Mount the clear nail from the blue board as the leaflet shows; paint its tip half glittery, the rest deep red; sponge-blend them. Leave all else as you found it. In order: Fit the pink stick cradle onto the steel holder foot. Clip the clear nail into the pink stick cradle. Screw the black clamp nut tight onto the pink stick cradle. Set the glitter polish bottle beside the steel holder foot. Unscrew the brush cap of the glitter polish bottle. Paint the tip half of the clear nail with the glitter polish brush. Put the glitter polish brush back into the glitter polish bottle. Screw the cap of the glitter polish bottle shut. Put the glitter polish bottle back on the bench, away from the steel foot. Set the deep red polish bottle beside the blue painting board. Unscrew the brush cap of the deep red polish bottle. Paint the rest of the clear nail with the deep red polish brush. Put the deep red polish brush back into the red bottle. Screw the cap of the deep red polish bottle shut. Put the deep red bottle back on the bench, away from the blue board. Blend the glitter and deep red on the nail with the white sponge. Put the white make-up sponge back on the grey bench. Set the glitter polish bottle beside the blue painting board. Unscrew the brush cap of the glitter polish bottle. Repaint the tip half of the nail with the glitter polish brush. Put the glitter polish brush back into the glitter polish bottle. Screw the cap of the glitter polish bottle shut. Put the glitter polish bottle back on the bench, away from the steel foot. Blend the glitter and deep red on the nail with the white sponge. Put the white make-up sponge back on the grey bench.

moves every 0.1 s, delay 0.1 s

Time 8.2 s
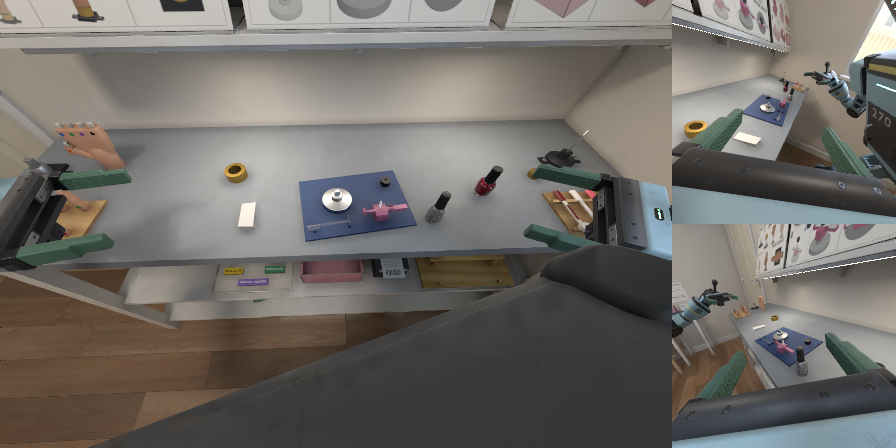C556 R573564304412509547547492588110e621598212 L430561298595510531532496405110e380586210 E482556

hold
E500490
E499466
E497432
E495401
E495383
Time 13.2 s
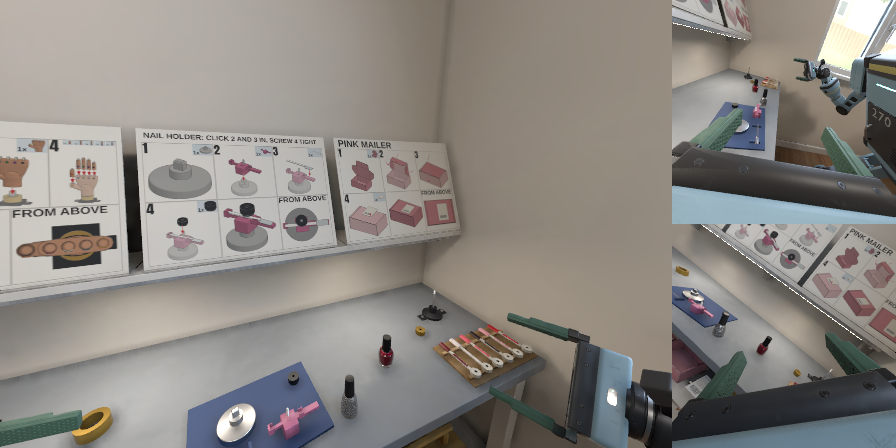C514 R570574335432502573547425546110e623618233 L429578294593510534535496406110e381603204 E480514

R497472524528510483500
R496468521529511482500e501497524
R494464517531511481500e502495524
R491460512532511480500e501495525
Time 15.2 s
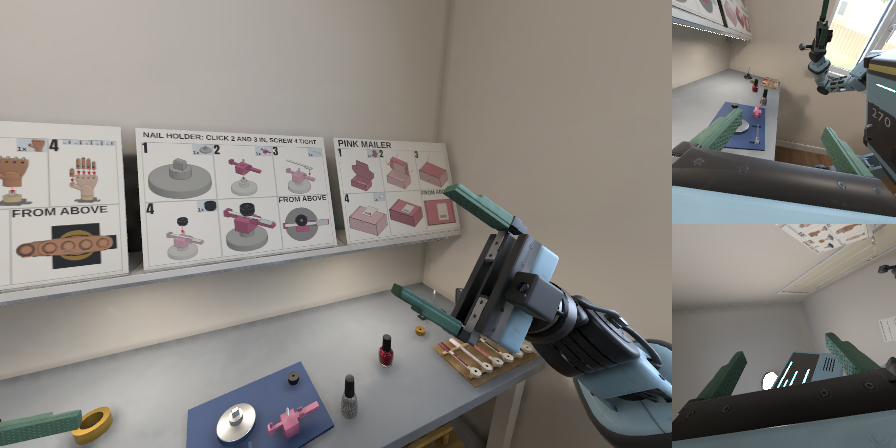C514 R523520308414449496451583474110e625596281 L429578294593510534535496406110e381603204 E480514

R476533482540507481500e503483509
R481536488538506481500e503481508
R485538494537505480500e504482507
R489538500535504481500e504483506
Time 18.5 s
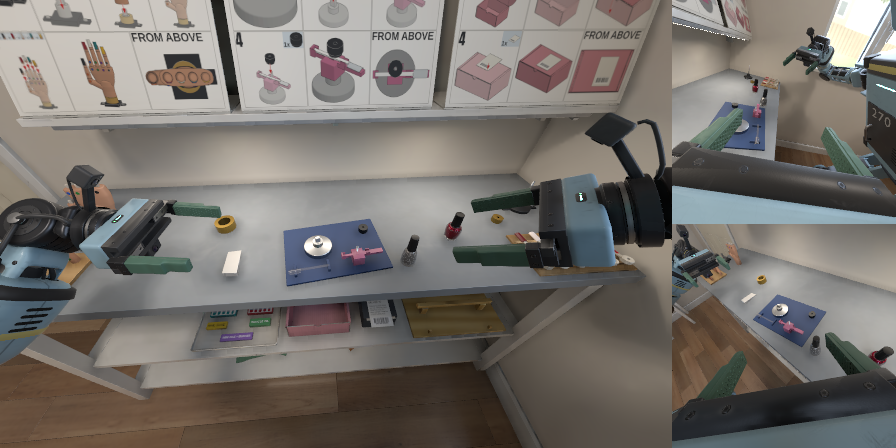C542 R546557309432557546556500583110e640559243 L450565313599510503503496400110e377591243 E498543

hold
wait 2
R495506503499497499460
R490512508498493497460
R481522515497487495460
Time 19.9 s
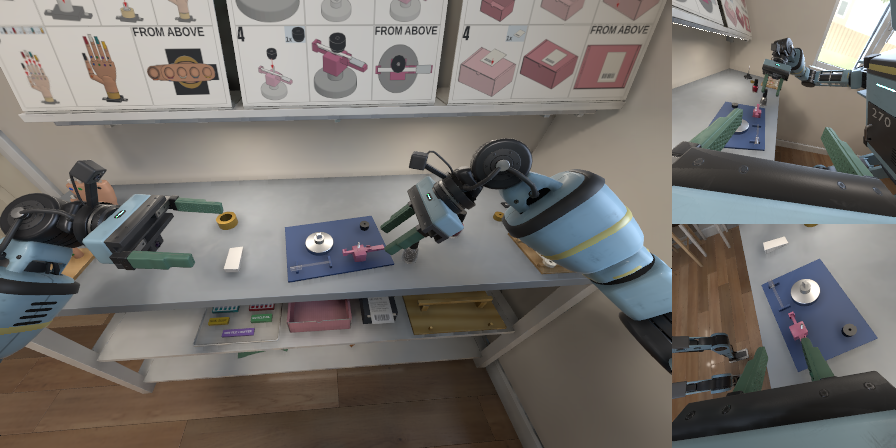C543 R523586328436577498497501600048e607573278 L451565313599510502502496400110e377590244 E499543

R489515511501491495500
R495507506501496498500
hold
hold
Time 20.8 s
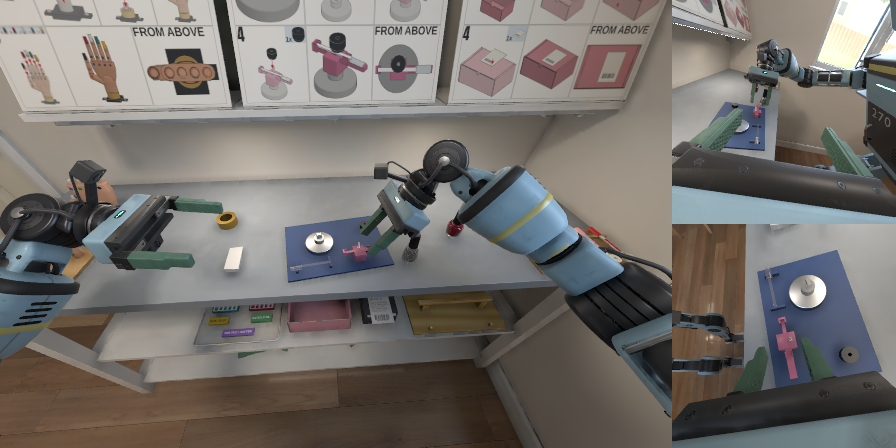C543 R517594334443582489481500598048e596573285 L451565313599510502502496400110e377590244 E499543

R489515501
R490517500
R494515500
R497510500
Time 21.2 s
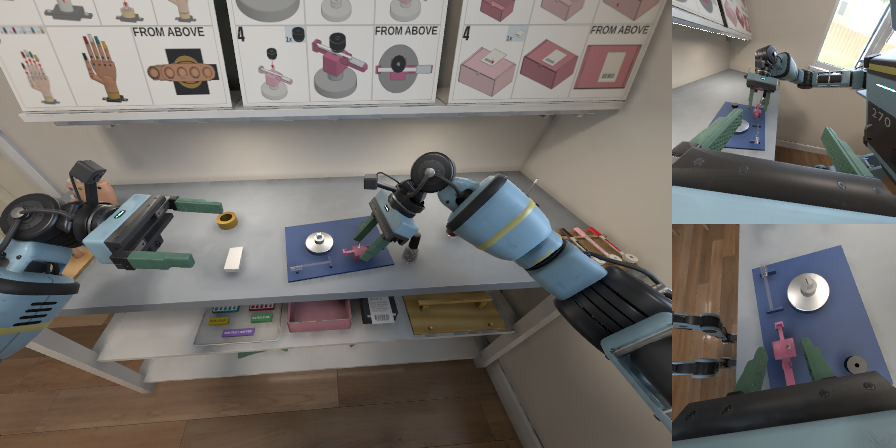C543 R513600334444582490481500598048e593575285 L451565313599510502502496400110e377590244 E499543

R498506500
hold
hold
R500500500500500500470
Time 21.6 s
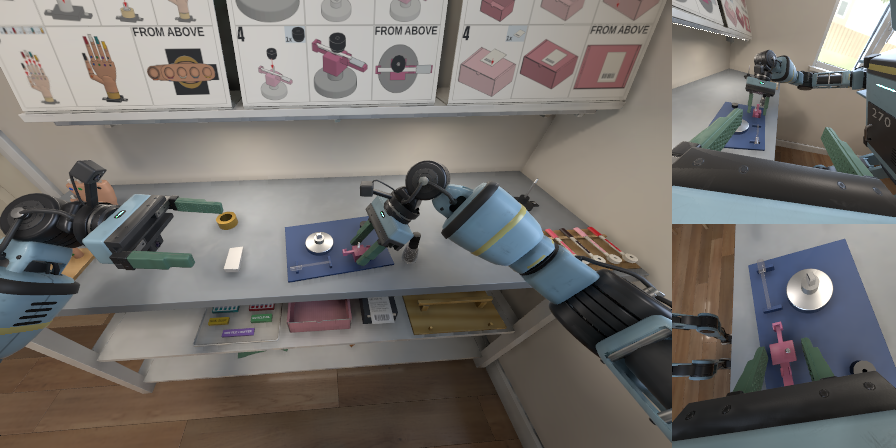C543 R512603334444582490481500598048e593576284 L451565313599510502502496400110e377590244 E499543

hold
hold
hold
R500499500
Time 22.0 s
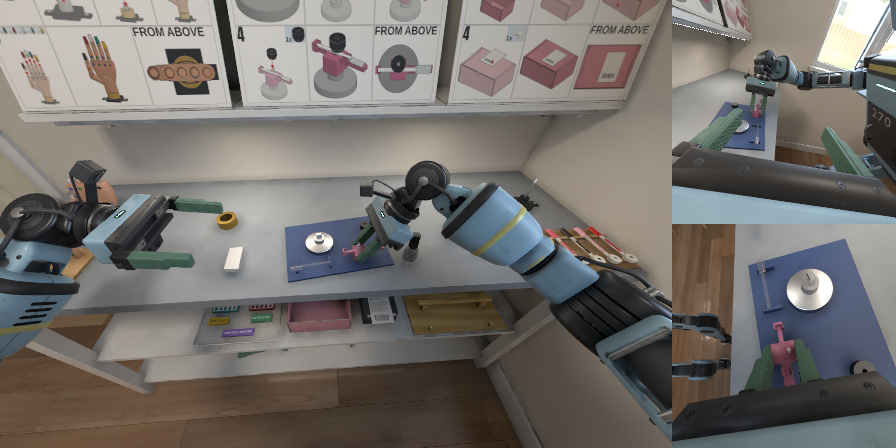C543 R512603334444582490481500598029e592576284 L451565313599510502502496400110e377590244 E499543

R500494500
R500486500
R497477502
R491472504500499500500
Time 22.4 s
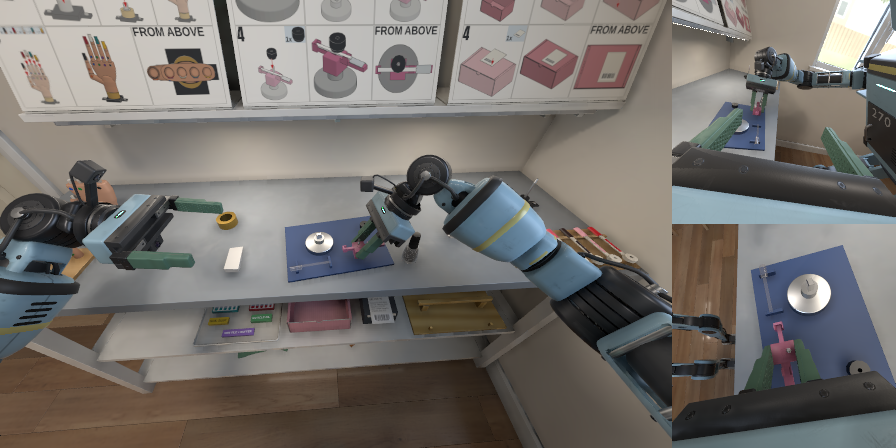C543 R512600334444582490481500598029e593575285 L451565313599510502502496400110e377590244 E499543

R479477508500494500500
R468487512499490500500
R470496512499491500500
R480499508500495500500
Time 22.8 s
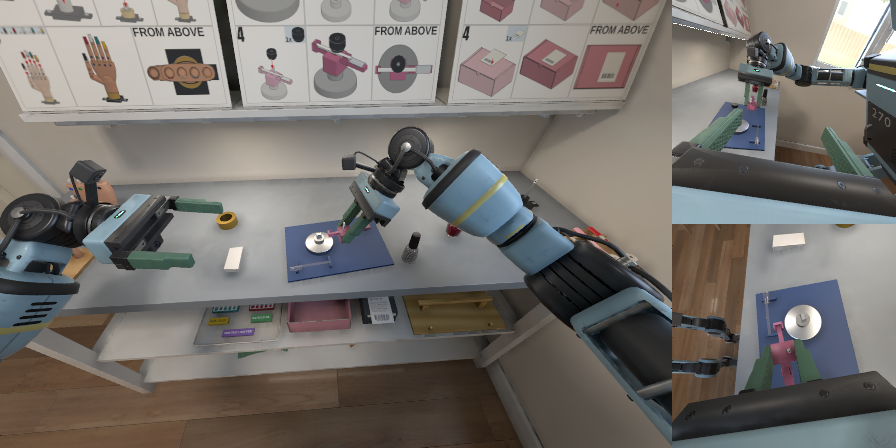C543 R501591338445582483471501596029e582569291 L451565313599510502502496400110e377590244 E499543

R491500504
hold
hold
hold
hold
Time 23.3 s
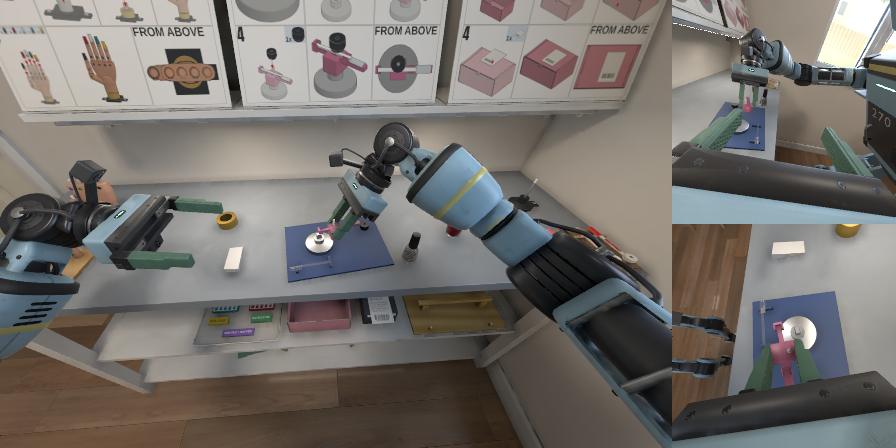C543 R498591340446582482469500595029e576566293 L451565313599510502502496400110e377590244 E499543

R495500501
R490501503
R482502506
R478503509
R481505507
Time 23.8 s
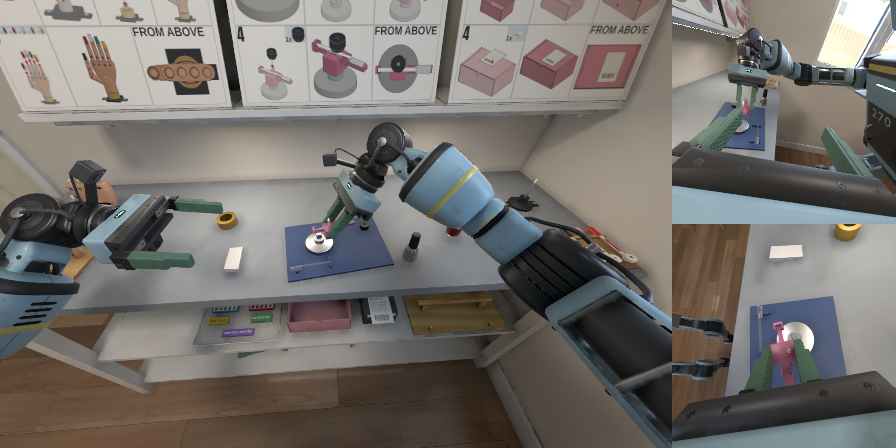C543 R494591341446582482469501595029e571565294 L451565313599510502502496400110e377590244 E499543

R489507504
R496510501
R500512500
R500515500
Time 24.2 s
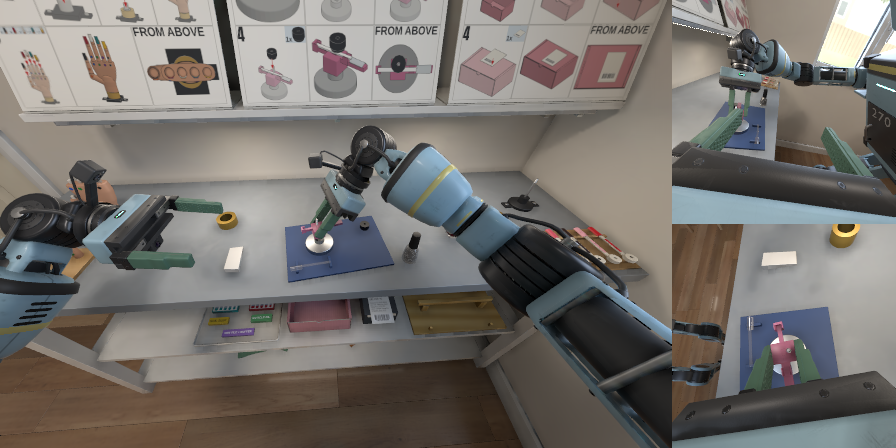C543 R488594343446582482469500595029e566565294 L451565313599510502502496400110e377590244 E499543

R499516501
R499512501
R499514501
hold
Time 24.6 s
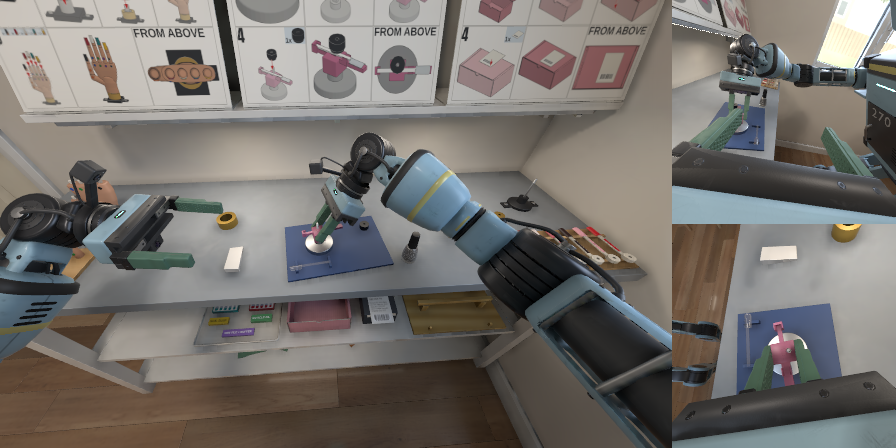C543 R488597344445582482469500595029e565566294 L451565313599510502502496400110e376591245 E499543

hold
R499511501
R499508501
R499502501500501500500
R499497501500505500500
R498495502500517501500
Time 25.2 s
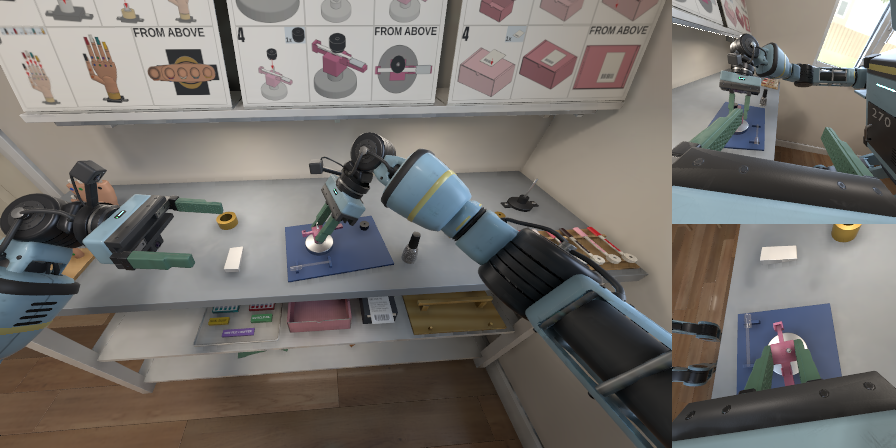C543 R488596343446582483469500595029e566566294 L451565314599510502502496400110e377591245 E499543

R499494503500527501500
R500495503500532501500
R500497503500533501500
R500499503500532500500
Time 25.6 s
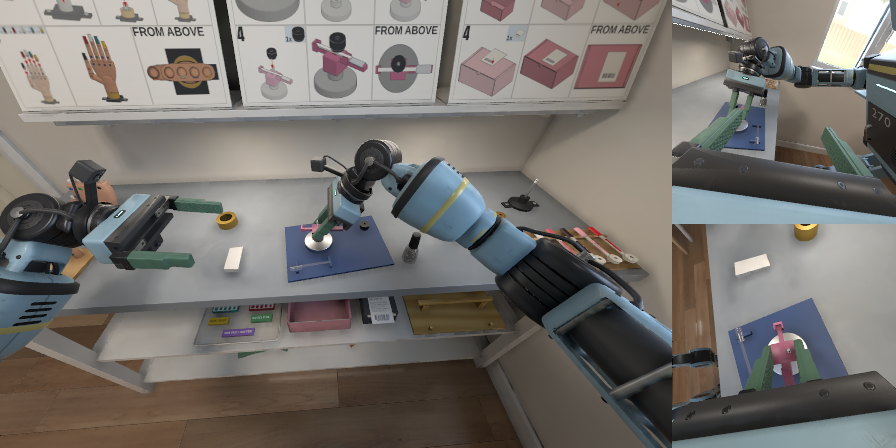C543 R488595344443582502504500600029e574570292 L451565313599510502502496400110e377590244 E499543

R501498503500532500500
R501497503500533501500
R501499502499533501500
R501499502499533501500
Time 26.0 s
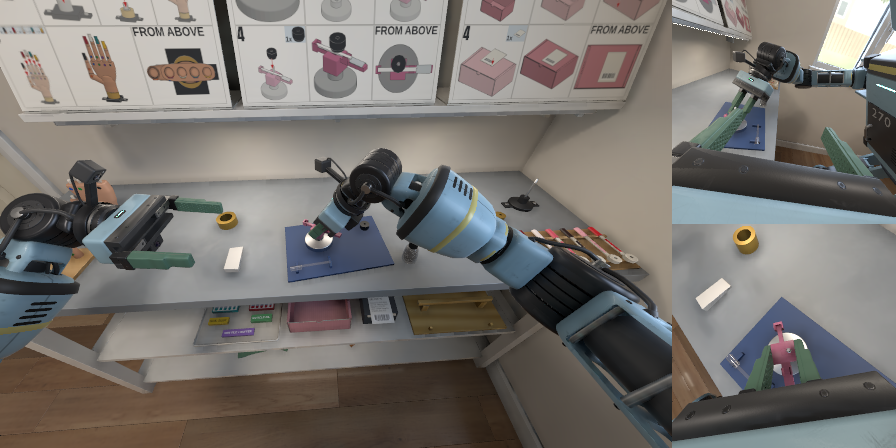C543 R488595346450582529550500587029e578572290 L451565313599510502502496400110e377590244 E499543

R500499502500533500500
R500498502500533500500
R501498503500533501500
R502499502500533501500
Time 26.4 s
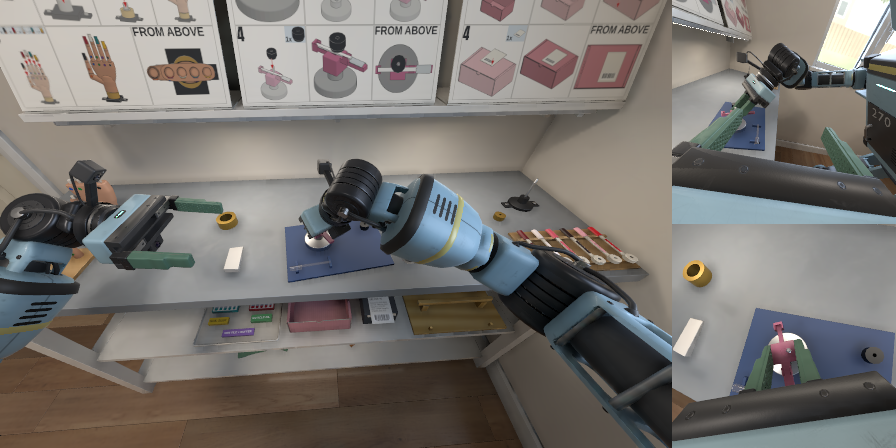C543 R489595347467582547581500558029e573573291 L451565313599510502502496400110e377590244 E499543

R502500501500531500500
R501502500500520500500e484495502
R500505500500508500500
R501505500e502497501
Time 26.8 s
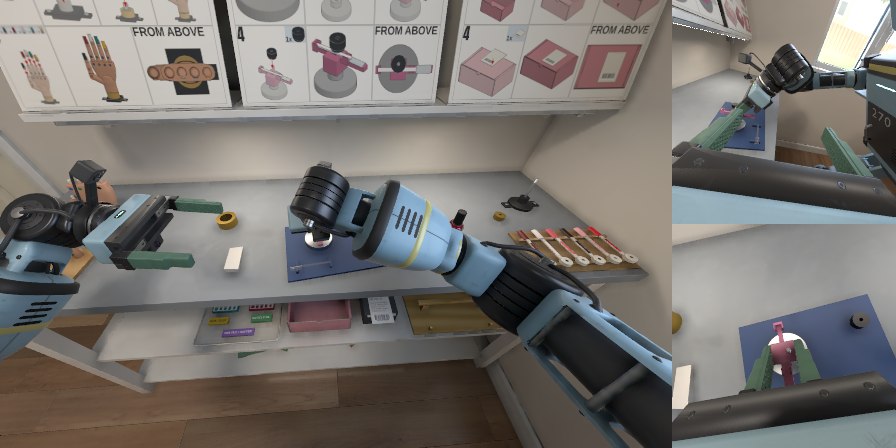C543 R489596347492582557599500514029e564572292 L451565313599510502502496400110e377590244 E499543

R500503499
R500503499500500500500
hold
hold
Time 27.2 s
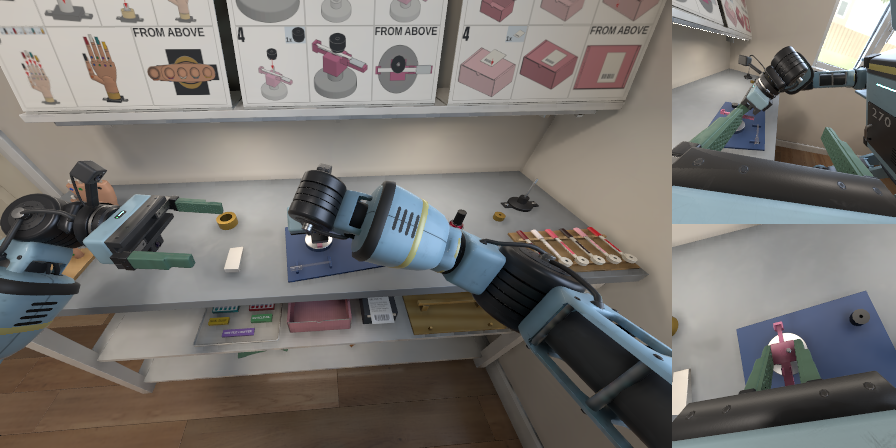C543 R489597348492582557599501512029e564571292 L451565313599510502502496400110e377590244 E499543

L505506503500499504460
R500503500500500500519 L512513506500498509460
L523524510500497517460
R500501499 L532534514499495524460
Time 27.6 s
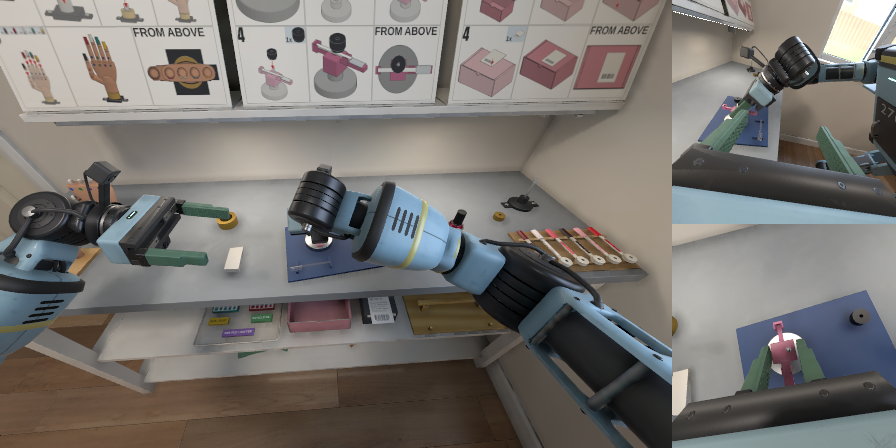C543 R489597348493582557599500512042e564571292 L454569315598519504504497400089e377590246 E499543

R501495498 L536539516499494528460
R502488496 L537541517498493529461
R504479493e505488504 L536540516498493529500
R508473488500498500500e514479506 L532536515497494527500
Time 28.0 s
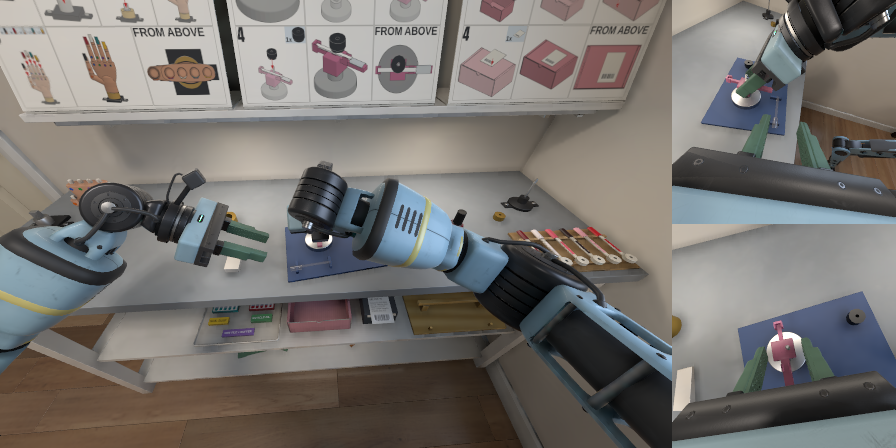C543 R490595347492582557599501512048e564571293 L468584321585552509512498401038e381584257 E499543

R520474483503492501500e534484502 L524526511498496520500
R532479479505486501500 L515517507499497513500
R540483476506483502500 L507508503
R542485475507482502500 L502502501500499502500
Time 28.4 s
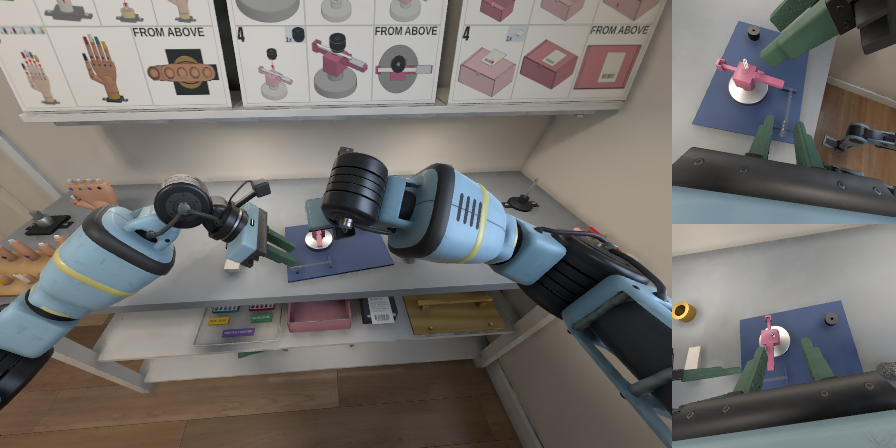C543 R498584340485579559597501523048e577565293 L479596325564576512518500402028e390581269 E499543

R543486475507481502500 L500500500
R543486474506481503500
R543486474506482504500e563503459
R543486474506482504500e562499451
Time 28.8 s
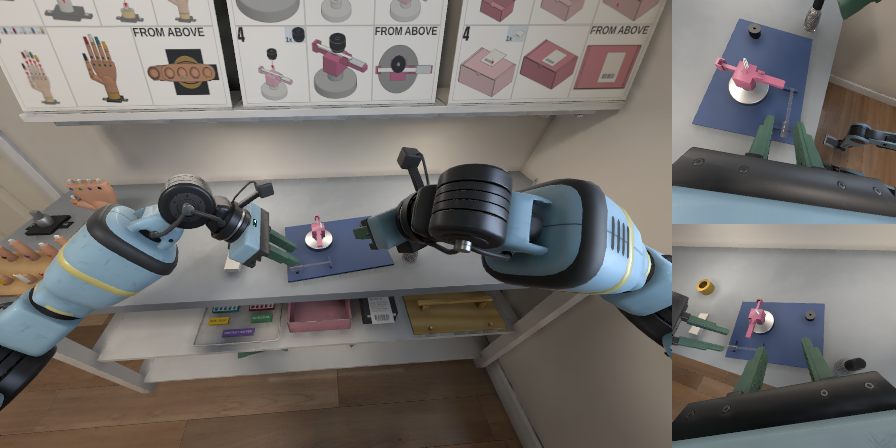C543 R518577327464571560586500551048e605565282 L479596325563577513519501402028e391581270 E499543

R543486474506481505500e561490443
R543486473505481505500e558482436
R541487474505483505500e548476434
R537487476504484505500
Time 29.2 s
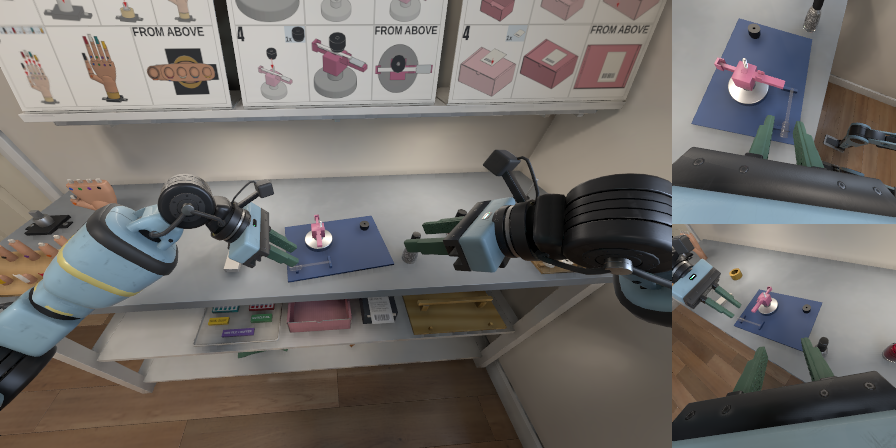C543 R534572317446564555571500570048e631562258 L479596325563577513519500402028e391581269 E499543

R528490483503488504500
R518493490502493503500
R508497496
R503499499
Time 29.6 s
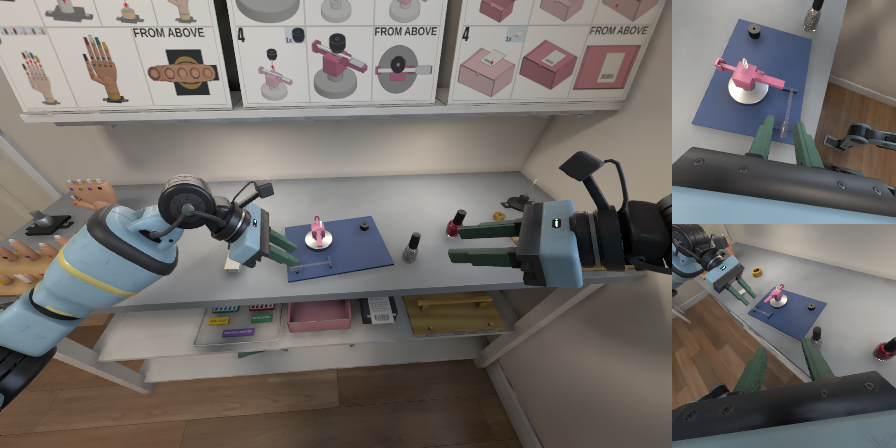C543 R546567309433558547558500582048e642552237 L479596325563577513519501402028e391581270 E499543

hold
hold
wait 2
R500501500500499500500
hold
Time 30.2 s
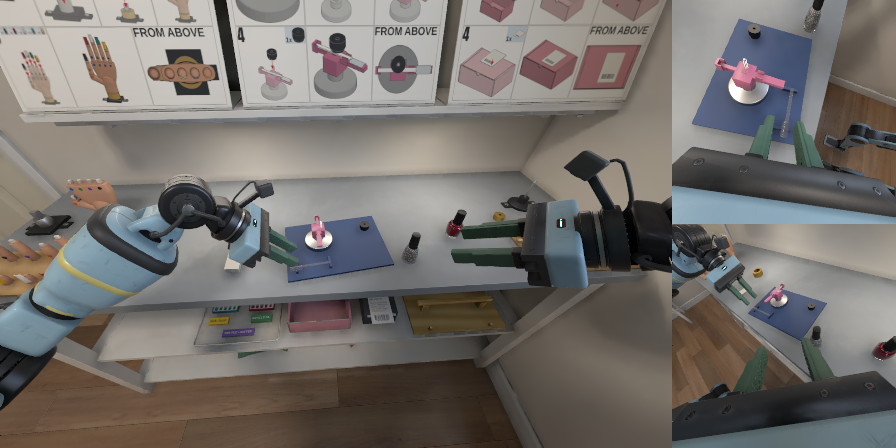C543 R547567309433557547557500582048e643552236 L479596325563577513519500402028e391581270 E499543

R500501501
hold
hold
hold
L503504499499500500500
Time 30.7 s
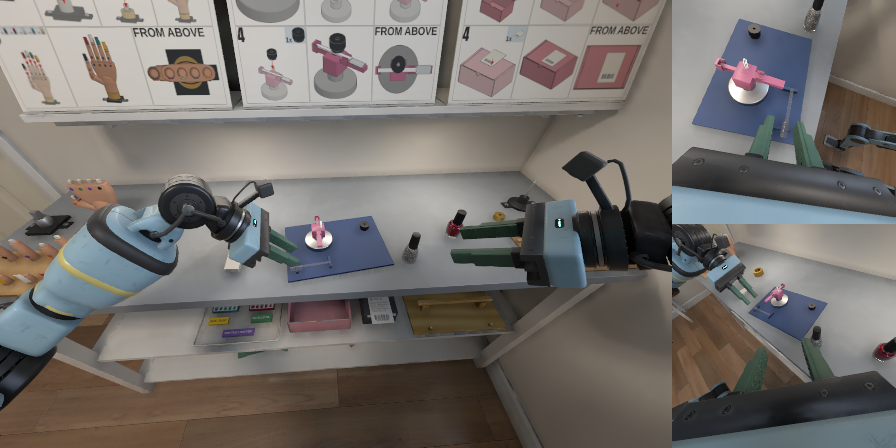C543 R547567309432557546557500582048e643552236 L479596325563577513519500402028e391581270 E499543

L506508498
L508513498
L509515498
L506513499
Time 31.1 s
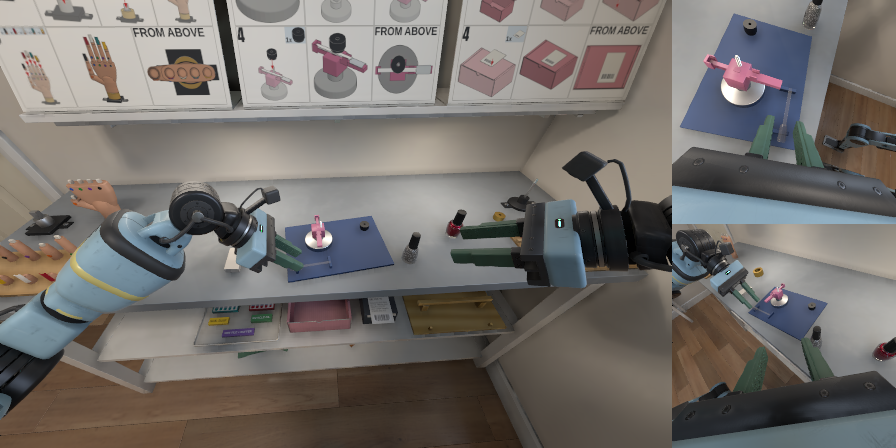C543 R547567309432557546557500582048e643552236 L482600325563577512519500402028e392582269 E499543

L502508499500500500497
L500504500
L500502500500500500497
hold
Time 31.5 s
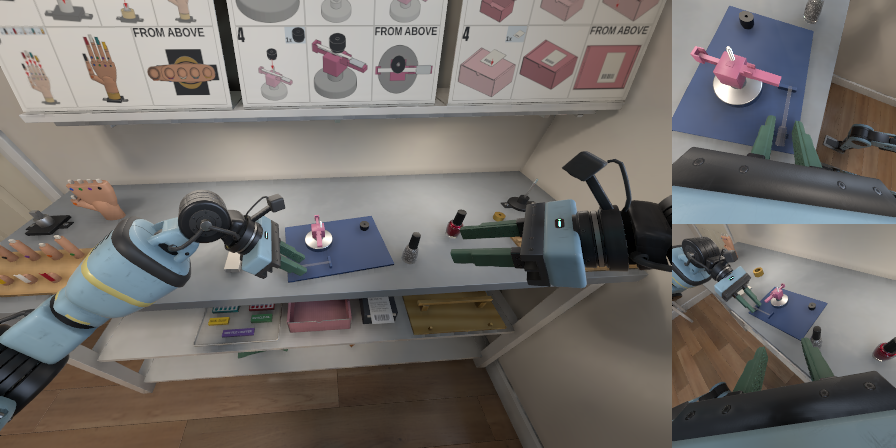C543 R547567309432557546557500582048e643552236 L483604324563577512519500402022e393584269 E499543

L500500500500500500497
hold
L500499500500500500497
hold
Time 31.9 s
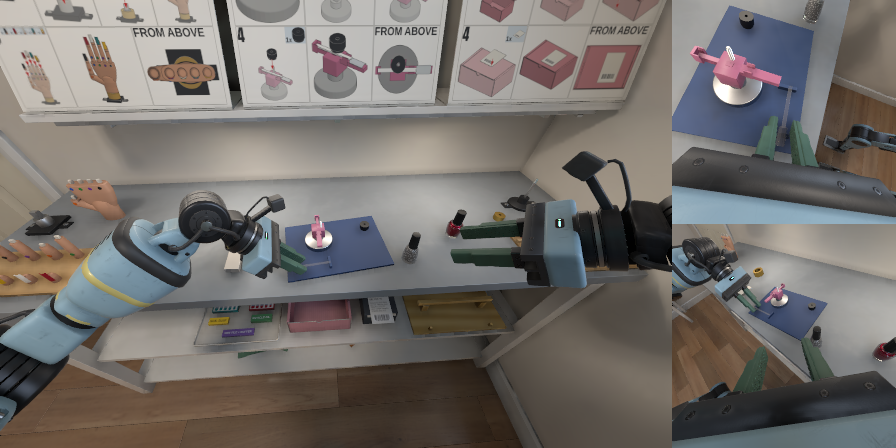C543 R547567309432557546557500582048e643552236 L483604324563577512519500402019e393584269 E499543

L500500500500500500497
hold
L500500500500500500497
hold
hold
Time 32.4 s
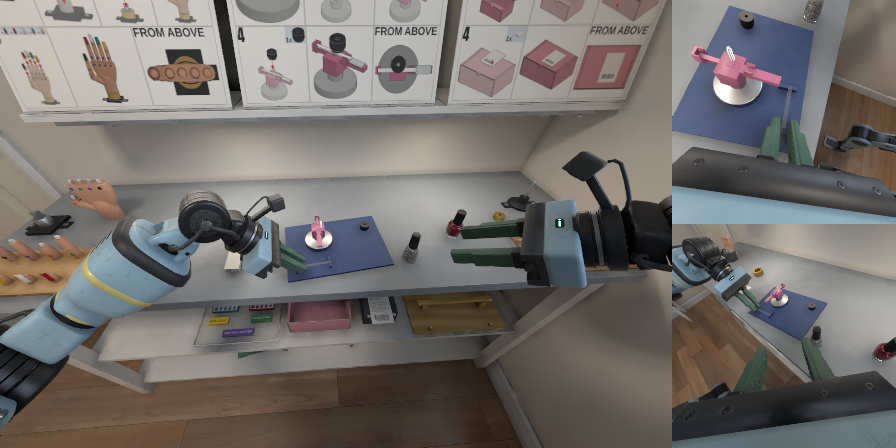C543 R547567309432557546557500582048e643552236 L483604324563577512519500402012e393584269 E499543

L500495499
L500489499
L501480498
L501472497
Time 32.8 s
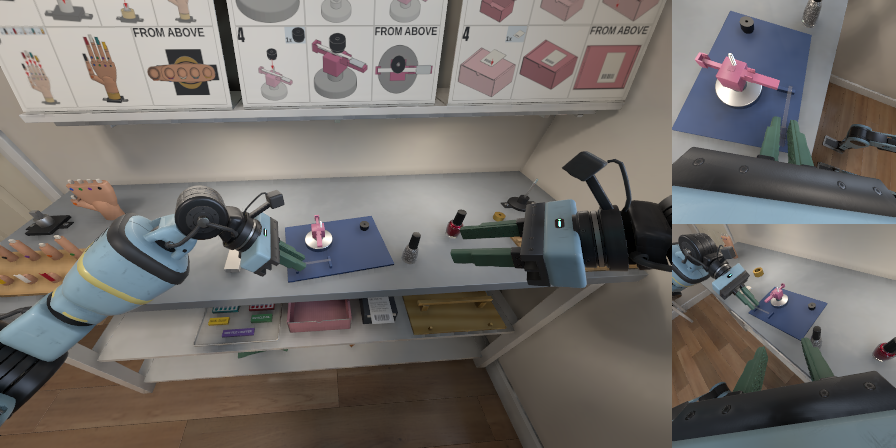C543 R547567309432557546557500582048e643552236 L483600324563577512519500402012e393583269 E499543

L502469497
L503472499500498499500
L505480504500487499500
L505487509500475500500
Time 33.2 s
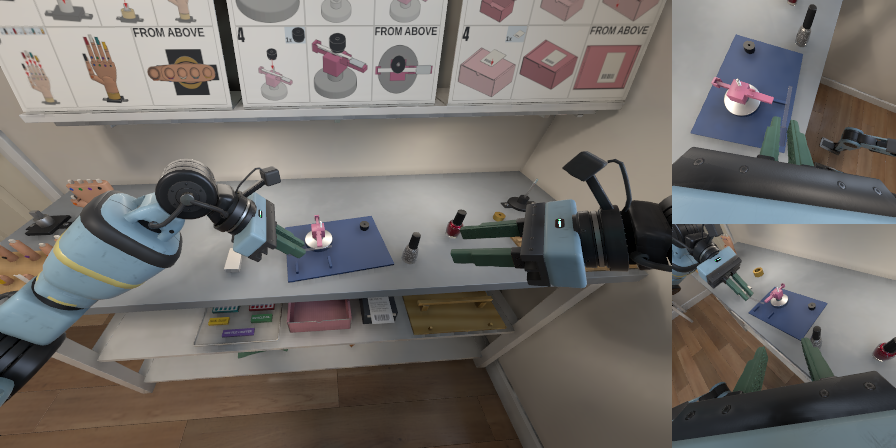C543 R547567309432557546557500582048e643552236 L484588324563576514523499403012e393579273 E499543

L506493511500469500500
L507497512500467500500
L507500513500467500500
L506501513500467500500
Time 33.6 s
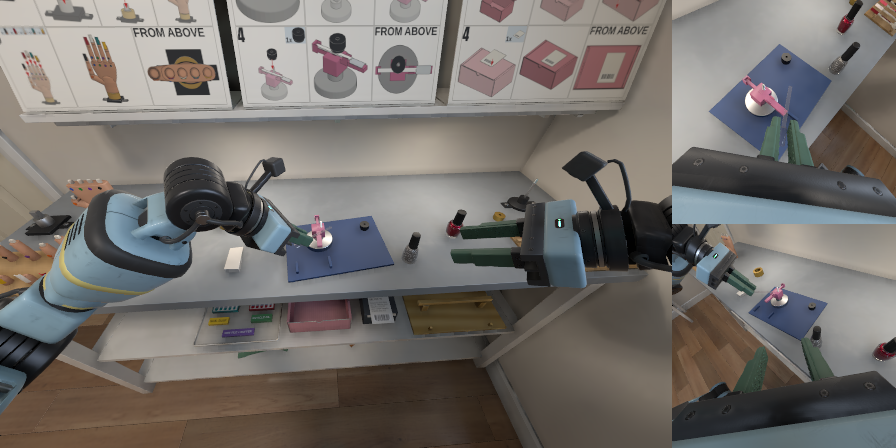C543 R547567309432557546557500582048e643552236 L487586328550577540563499422012e396578275 E499543

L505501512500467500500
L506500511501467500500
L506501510501467500500e533497515
L506501509500467500500e529484518
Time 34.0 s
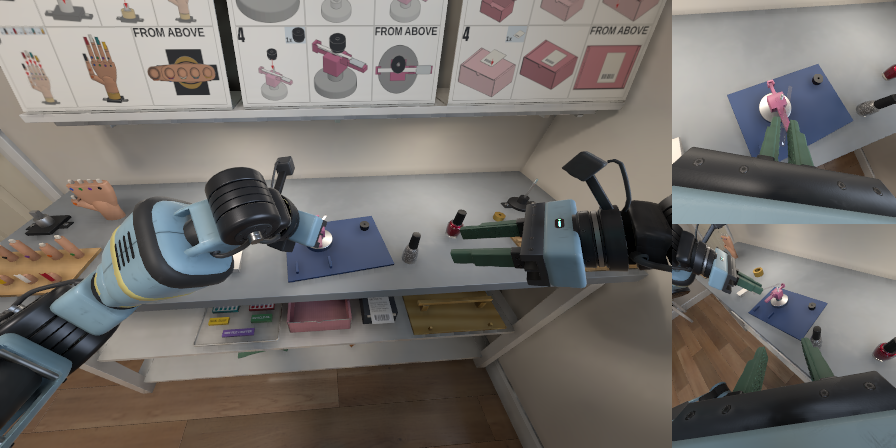C543 R547567309432557546557500582048e643552236 L490586333525577559592500461012e408579280 E499543

L505501509500468500500e525472520
L504501508500471500500e522469518
L503501505500479500500e517474513
L502500502500487500500e511481508
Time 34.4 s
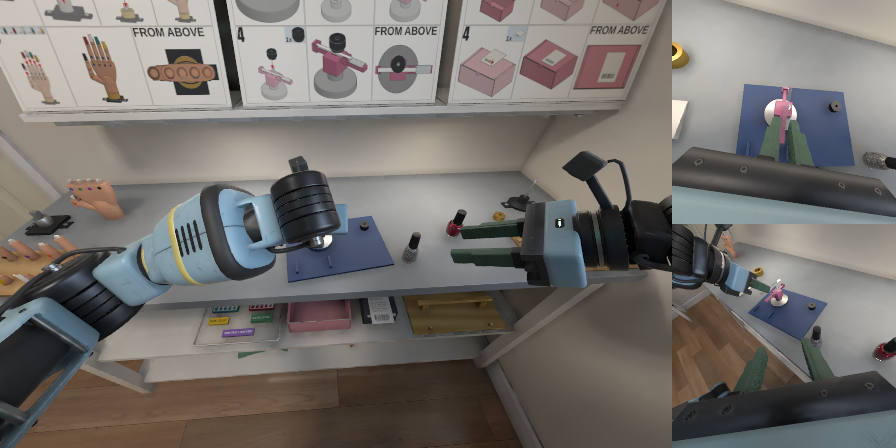C543 R547567309432557546557500582048e643552236 L491587337497577564600500504012e419569288 E499543

L501500501500494500500
hold
hold
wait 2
L500502500e498495501
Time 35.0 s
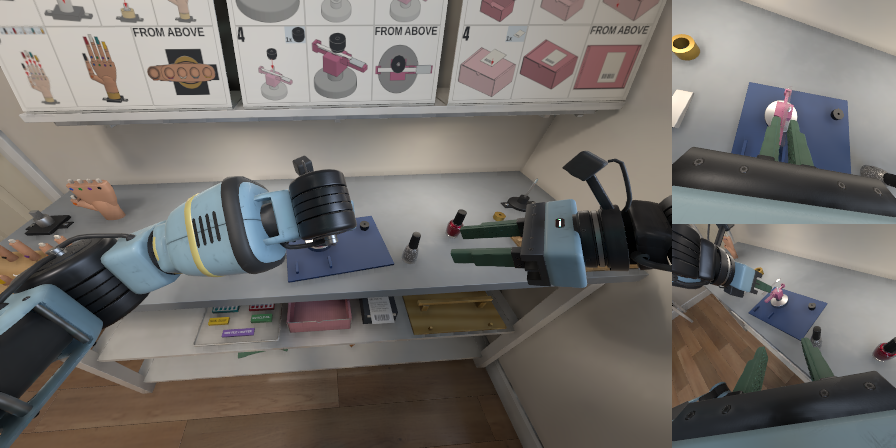C543 R547567309432557546557500582048e643552236 L492587338492577564599500512012e422564290 E499543

L500504501e495494501
L499506502500502500500e494495500
L499509502e493497499
L499510501500502500500e494498499
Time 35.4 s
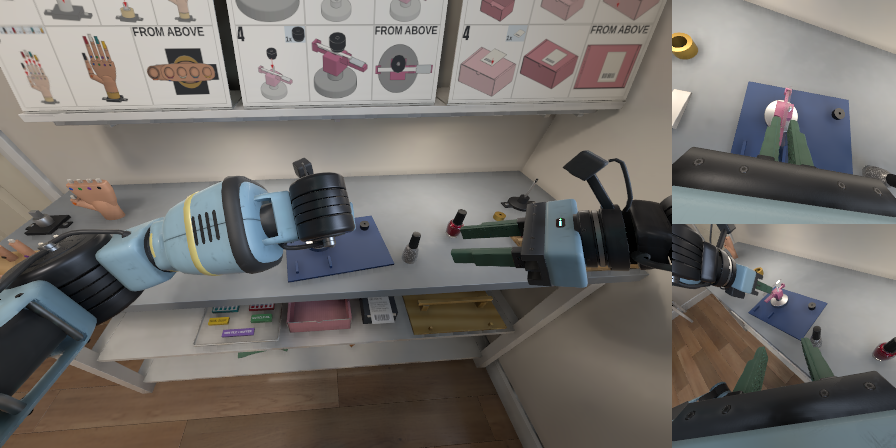C543 R547567309432557546557500582048e643552236 L491588338493577564599500511012e421562290 E499543

L500511501e496497500
L500509501e497497500
L500507500e497497500
L500507499e499498500
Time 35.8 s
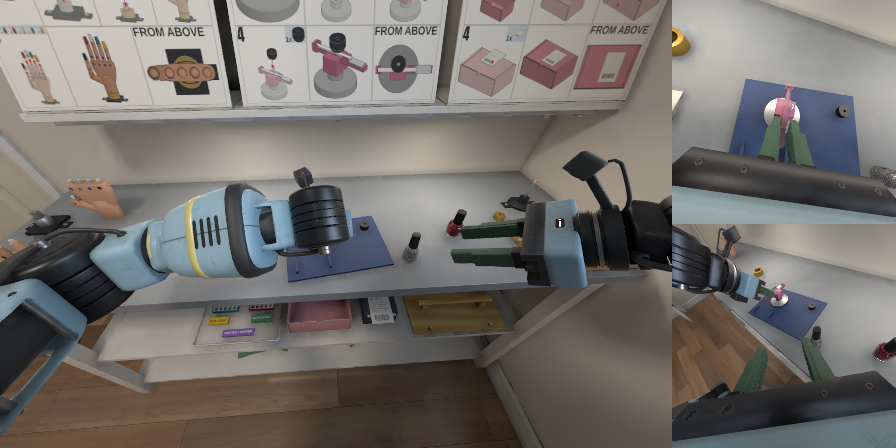C543 R547567309432557546557500582048e643552236 L491593338494577564600500509012e419561290 E499543

L501507500
R500500500 L501508500
L501508500499500500500
hold
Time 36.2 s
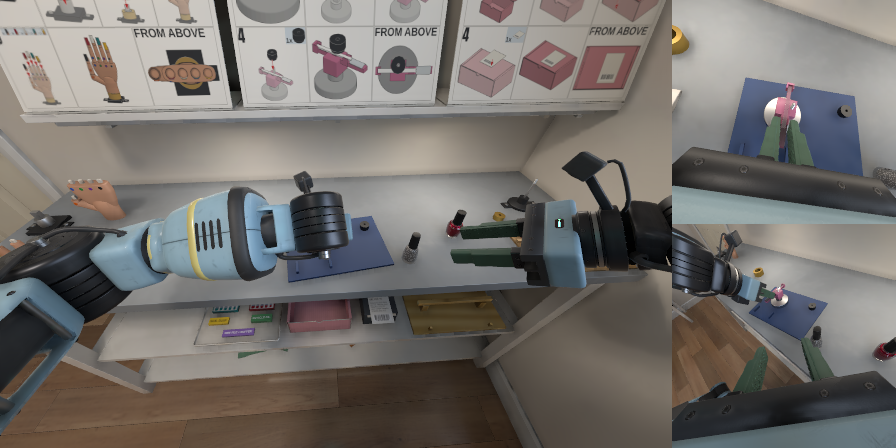C543 R547567309432557546557500582048e643552236 L491594339494576565600500510012e419561291 E499543

hold
R496504506498498497492 L500502499
R492509514496496494500 L500499499499500500514
R485517525493493489500 L501498500
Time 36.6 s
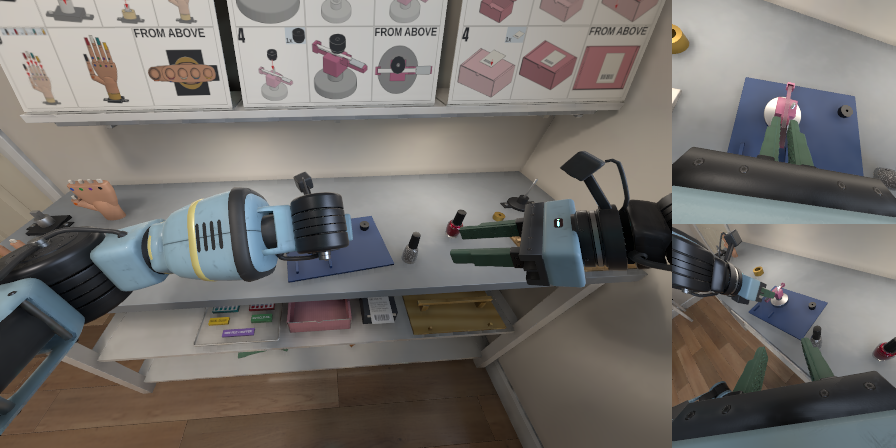C543 R547568310433559545556500583047e642553239 L491595339493576565600500510012e419561291 E499543

R479522533491490484500 L501497500
R474526538490488480500 L500493500
R474527540490488479500 L498487499500501500500
R475526540491488478500e443493559 L491479494501506500500
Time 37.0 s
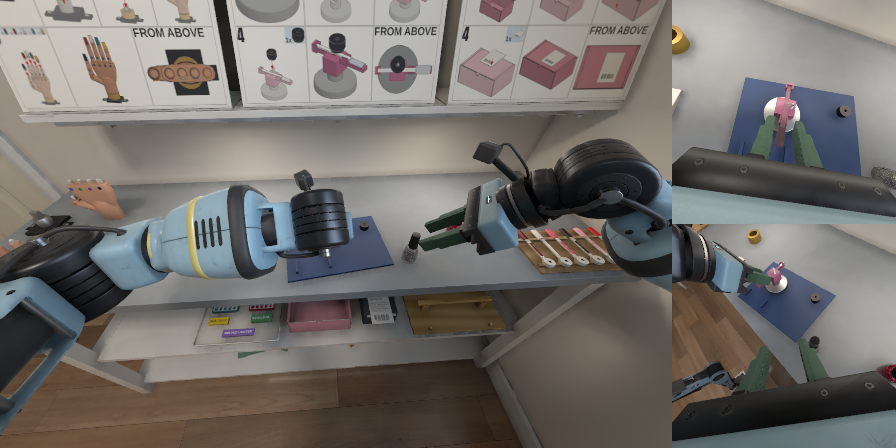C543 R538577323442577528544500590040e627562264 L491593338493577564599500510026e419560291 E499543

R476525540493488478500 L483474489503512500500
R477524540494488478500 L472476483505519500500
R479523539495488478500 L466480478506524499500
R481520536497489480500 L464484476506525499500e432493464
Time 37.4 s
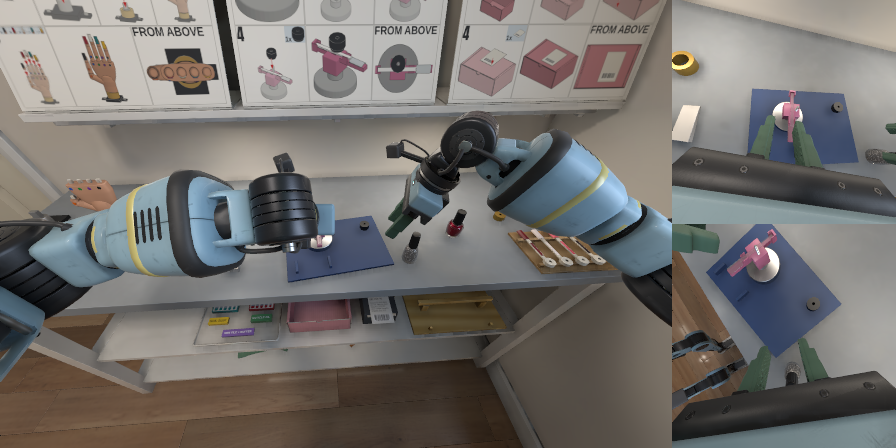C543 R528587340467594508526501596040e601557286 L484583334505574567600500493026e406556287 E499543

R483518533498491482500 L467485476506524499500e437492458
R486516529499492484500 L468485476506524499500e441492451
R490512523499494488500 L464485473505526498500e439490437
R494508516500496492500 L462484470505527497500
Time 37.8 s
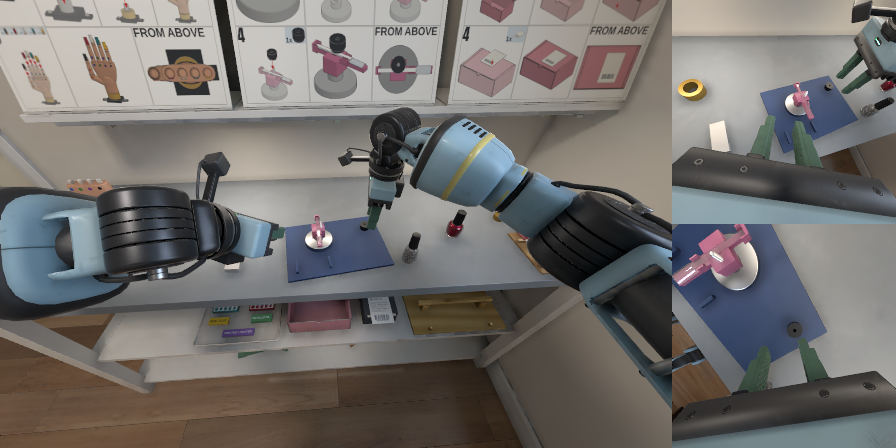C543 R520596354492600500512501599040e574551296 L470576323531567567591500458026e379553270 E499543

R497504509501498496500 L465484471505526497500
L470486474504523497500
L476488480503518497500
L482492486502513497500
